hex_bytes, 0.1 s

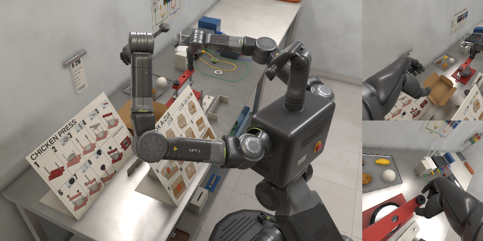R 47 852 1459, -2 100 0, -10 0 100, 29, tips 15 16 124, 15 77 126, 6 44 73, -10 40 65, -22 40 58. L -141 590 1027, 18 91 36, 65 17 -74, 50, tips 15 -14 124, 21 -79 126, 4 -79 125, -12 -80 122, -28 -81 109. Base. Camera 1031, 0 64 77, 100 0 0

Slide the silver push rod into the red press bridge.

7FD7F47CB800800800B2380080080080080080080080080080080080080080080080080080080080080079F800800800800800800800800800800800800800800800800800800
